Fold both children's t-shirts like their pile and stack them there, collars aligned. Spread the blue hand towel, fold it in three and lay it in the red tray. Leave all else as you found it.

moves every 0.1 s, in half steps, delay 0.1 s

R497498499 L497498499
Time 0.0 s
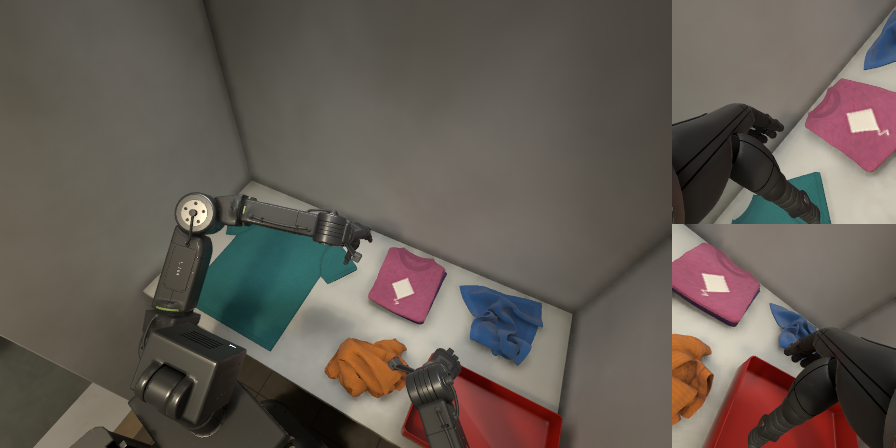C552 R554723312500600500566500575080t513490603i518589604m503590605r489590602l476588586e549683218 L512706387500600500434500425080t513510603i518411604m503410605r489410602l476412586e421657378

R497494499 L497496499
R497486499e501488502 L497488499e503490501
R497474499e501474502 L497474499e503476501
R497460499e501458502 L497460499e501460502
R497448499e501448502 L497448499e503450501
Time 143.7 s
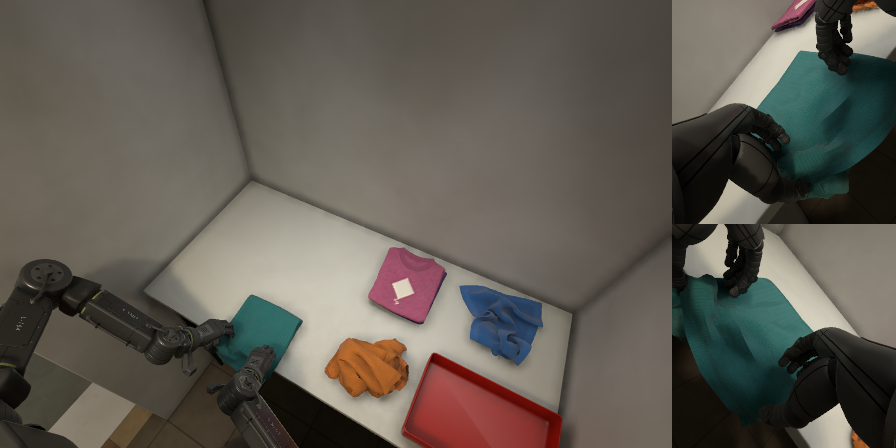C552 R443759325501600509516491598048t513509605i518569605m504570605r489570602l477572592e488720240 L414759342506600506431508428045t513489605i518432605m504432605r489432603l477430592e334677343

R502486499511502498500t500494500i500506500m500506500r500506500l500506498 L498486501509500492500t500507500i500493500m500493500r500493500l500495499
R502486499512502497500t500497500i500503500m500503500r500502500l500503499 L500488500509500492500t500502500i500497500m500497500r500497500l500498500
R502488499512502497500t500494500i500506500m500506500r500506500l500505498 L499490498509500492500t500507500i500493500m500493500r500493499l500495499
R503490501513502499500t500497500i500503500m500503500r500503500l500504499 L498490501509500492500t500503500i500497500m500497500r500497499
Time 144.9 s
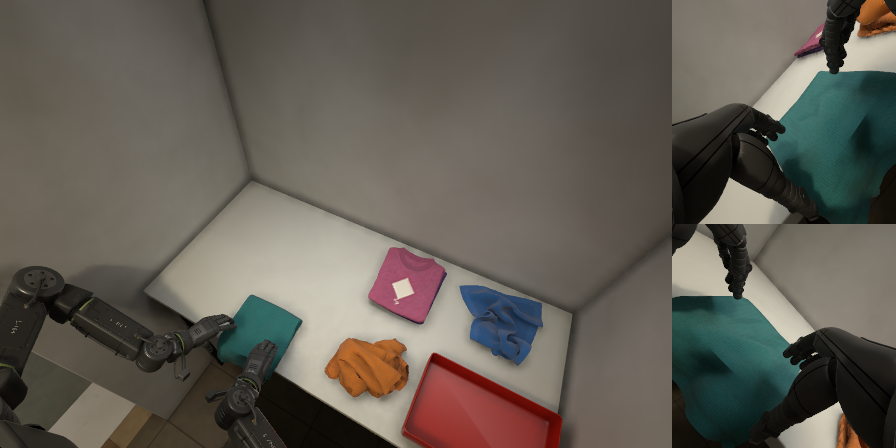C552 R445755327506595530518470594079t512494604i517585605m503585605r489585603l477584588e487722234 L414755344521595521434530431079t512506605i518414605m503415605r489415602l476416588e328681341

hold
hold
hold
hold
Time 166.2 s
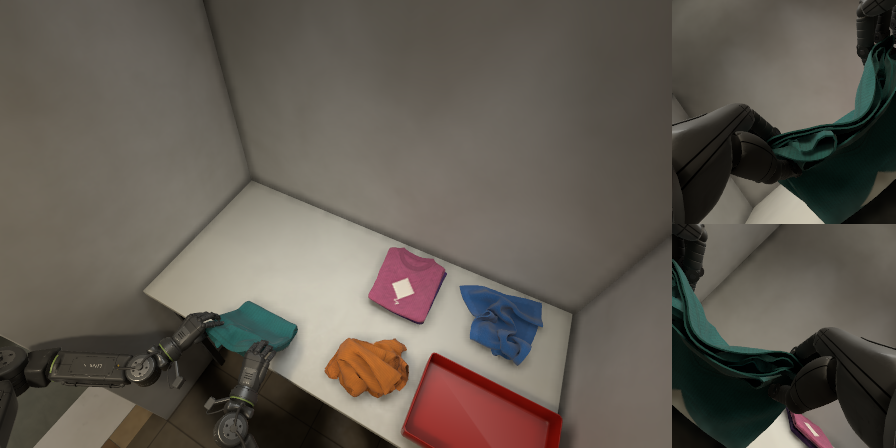C552 R448736330518566573517425564004t514532603i517549606m504549605r489543602l476544592e476742220 L415736348551566555455575452003t513471606i520456606m502455607r489462602l477460592e308711306

R506432510480500506500 L508432509485502514500
R506432510480500506500 L508432509485502514500e512448519
R506432510482500504500 L506432510485502514500e513446518
R505432508482500504500 L508430509485502514500
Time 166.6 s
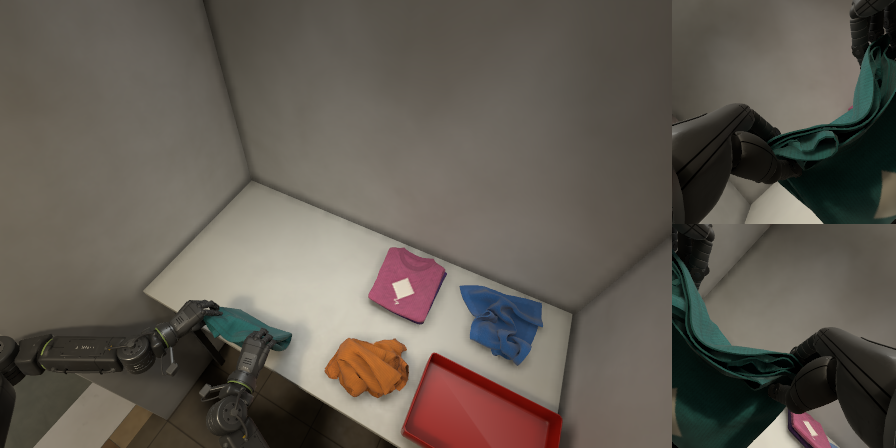C552 R449725332516575564519434573004t514532603i517548606m504549605r489543602l476544592e479733228 L417725350546575548449566446003t513471606i520456606m502455607r489462602l477460592e309702309

R507430507482500504500 L507430507487500513500
R506432506482500504500 L508432505487500513500
R505442504486500504500e504450533 L507444503490500511500
R501454502490500504500 L506456501491502508500
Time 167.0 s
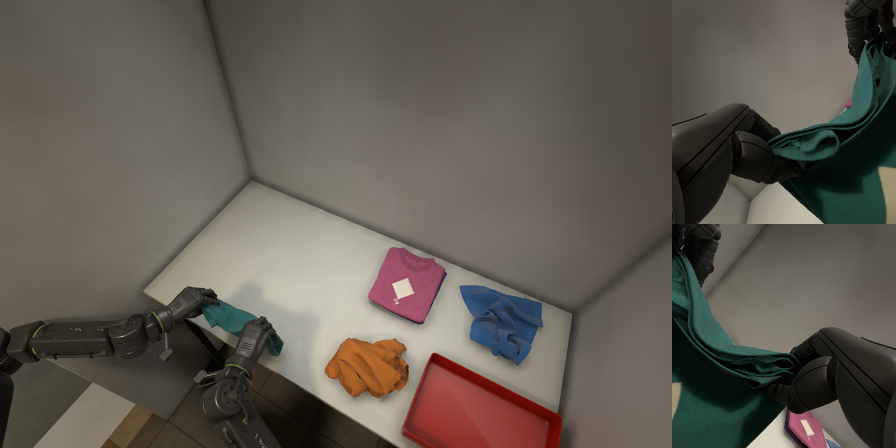C552 R450714334514582555521443580004t514532603i517548606m504549605r489542602l476544592e480724235 L418714352539582542443557441003t513471606i520456606m502455607r489462602l477460592e312694312

R502472499494500501500 L502472499
hold
L501494497
hold
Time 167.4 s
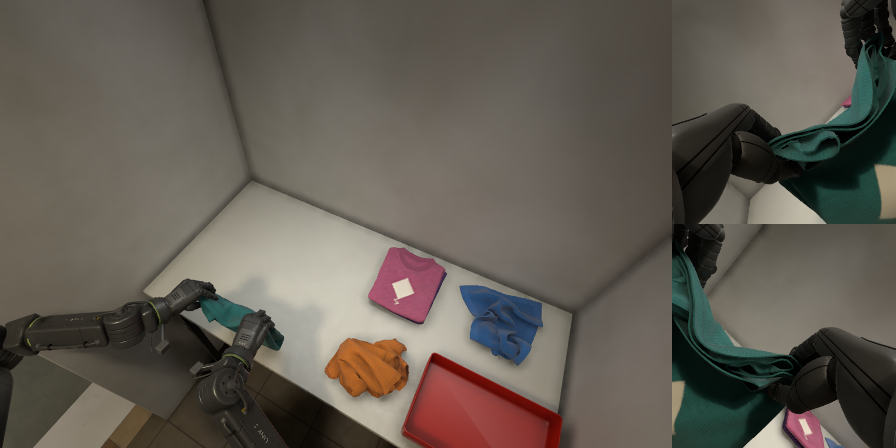C552 R450708334513585551521447582004t514532604i517548606m504549605r489542602l476544592e480719239 L418708352537585538441553439003t513471606i520456606m502455607r489462602l477460592e313691312

hold
hold
hold
R500498496
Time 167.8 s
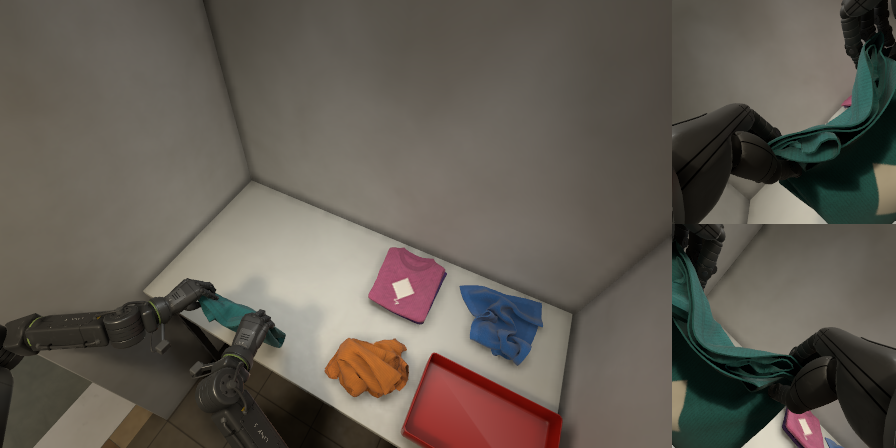C552 R450708334513585551521447582004t514532604i517548606m504549605r489542602l476544592e480718239 L418708352537585538441553439003t513471606i520456606m502455607r489462602l477460592e313691313

hold
L502498496
hold
hold
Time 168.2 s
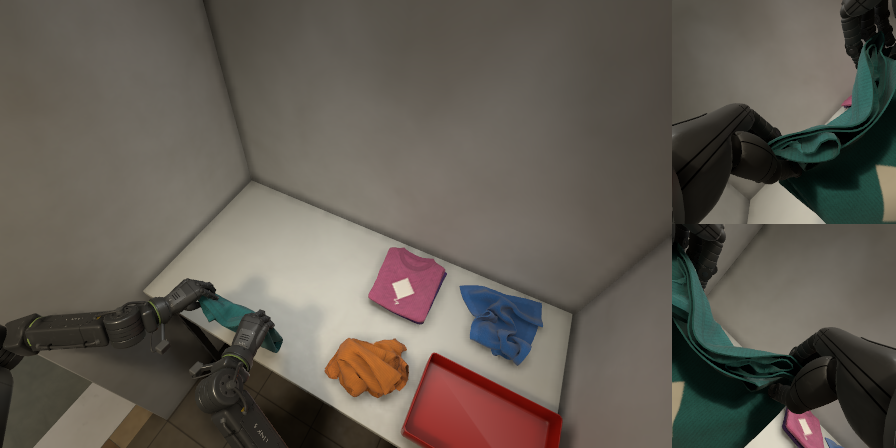C552 R450708334513585551521447582004t514532604i517548606m504549605r489542602l476544592e480719239 L418708352537585538441553439003t513471606i520456606m502455607r489462602l477460592e313691313

hold
hold
hold
hold
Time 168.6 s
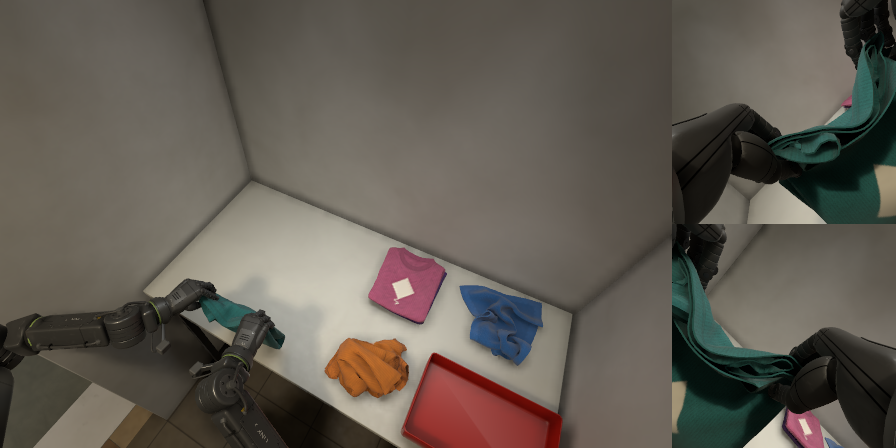C552 R450708334513585551521447582004t514532604i517548606m504549605r489542602l476544592e480719239 L418708352537585538441553439003t513471606i520456606m502455607r489462602l477460592e313691313

hold
hold
hold
hold
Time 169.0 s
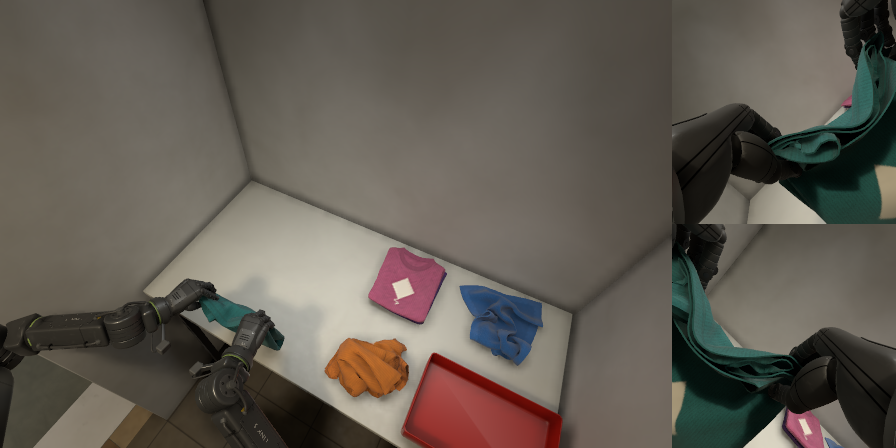C552 R450708334513585551521447582004t514532604i517548606m504549605r489542602l476544592e480719239 L418708352537585538441553439003t513471606i520456606m502455607r489462602l477460592e313691313

hold
hold
hold
hold
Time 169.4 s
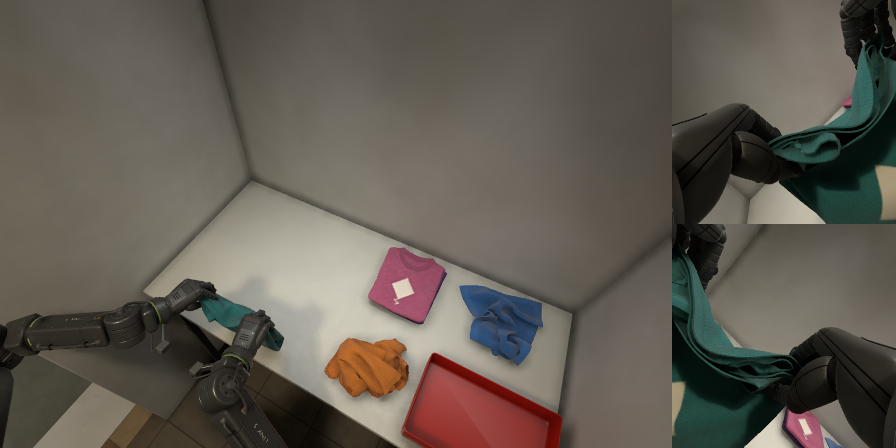C552 R450708334513585551521447582004t514532604i517548606m504549605r489542602l476544592e480719239 L418708352537585538441553439003t513471606i520456606m502455607r489462602l477460592e313691313

hold
hold
hold
hold
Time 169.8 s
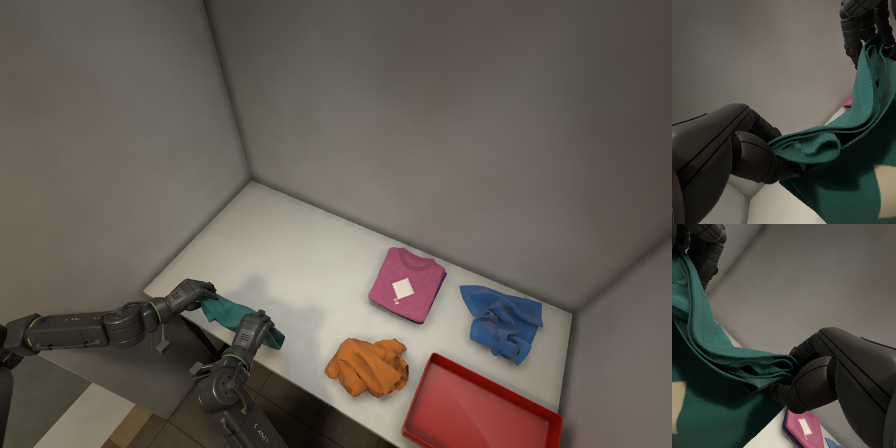C552 R450708334513585551521447582004t514532604i517548606m504549605r489542602l476544592e480719239 L418708352537585538441553439003t513471606i520456606m502455607r489462602l477460592e313691313

R501490497e502492499 L500490496e501488502
R501478497e502478499 L500476496e501476502
R501464497e502466499 L500464496e501464502
R500462496e500464500 L501462497e503462501
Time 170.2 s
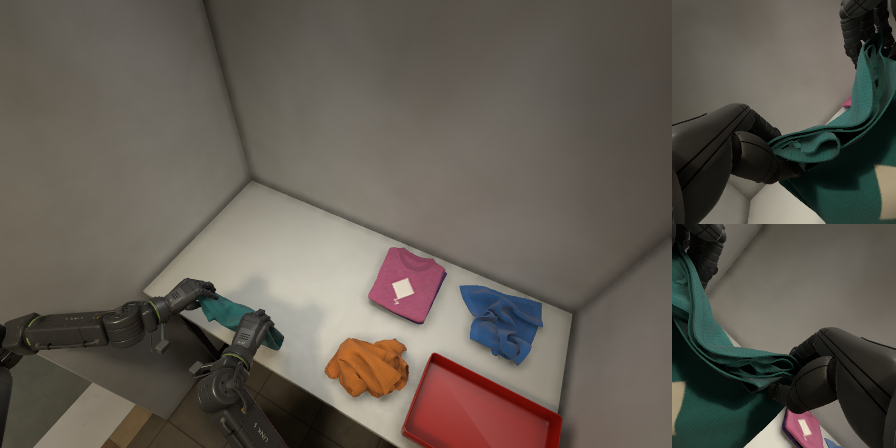C552 R450707334513585551521447582004t514532604i517548606m504549605r489542602l476544592e480717239 L418707352537585538441553439003t513471606i520456606m502455607r489462602l477460592e313689313

R500472496e500474500 L501472497
hold
hold
hold
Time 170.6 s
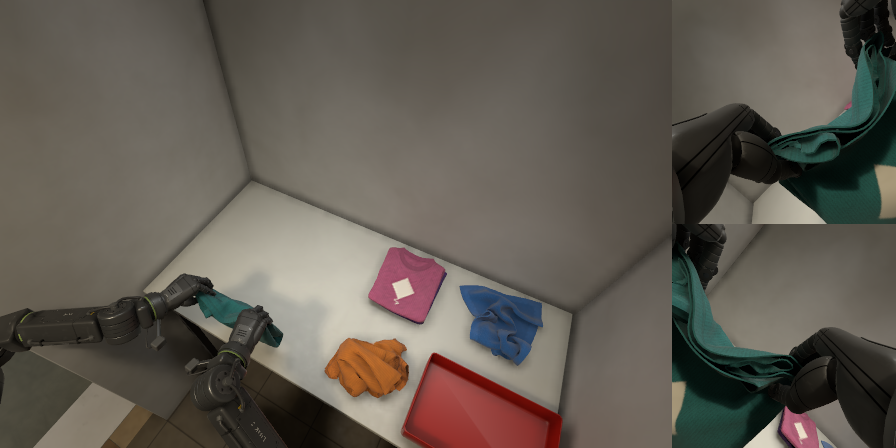C552 R450702334513585551521447582004t514532604i517548606m504549605r489542602l476544592e480712239 L418702352537585538441553439003t513471606i520456606m502455607r489462602l477460592e313684313

hold
hold
hold
hold
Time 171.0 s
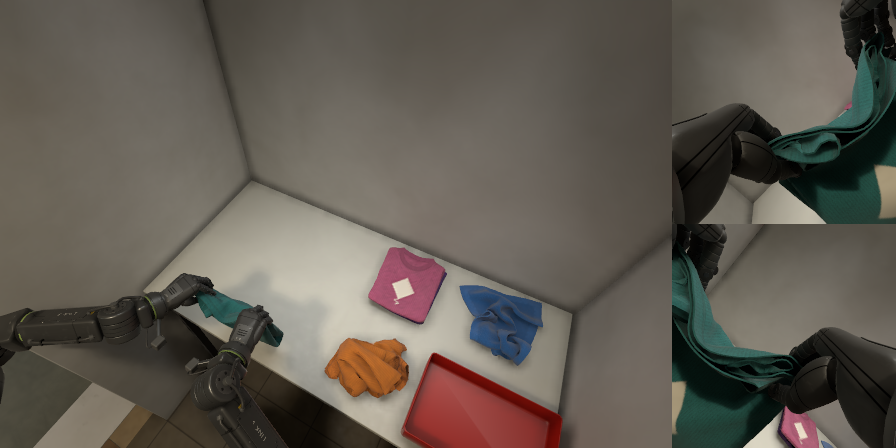C552 R450702334513585551521447582004t514532604i517548606m504549605r489542602l476544592e481712239 L418702352537585538441553439003t513471606i520456606m502455607r489462602l477460592e313684313

B501500500
B505499500
B511497499
B518495499
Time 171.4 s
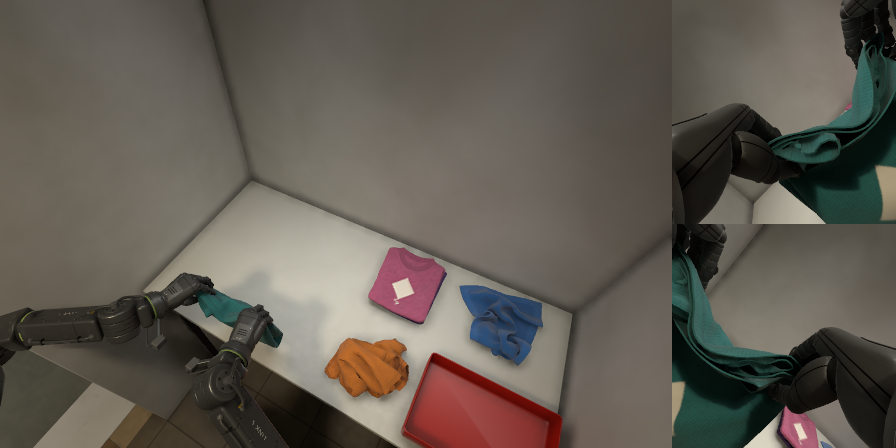C552 R450702335513585551521447582004t514532604i517548606m504549605r489542602l476544592e481712239 L419702352537585538441553439003t513471606i520456606m502455607r489462602l477460592e314684313

B525493499
B532492499
B538490498
B543489497
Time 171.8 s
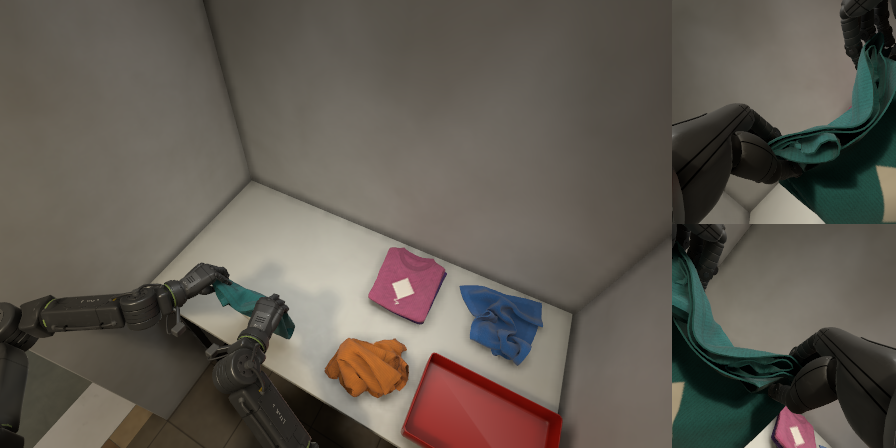C552 R458702341513585551521447582004t514532604i517548606m504549605r489542602l476544592e489712246 L427702359537585538441553439003t513471606i520456606m502455607r489462602l477460592e322684321

B547488497
B551487497
B554486498
B557485497
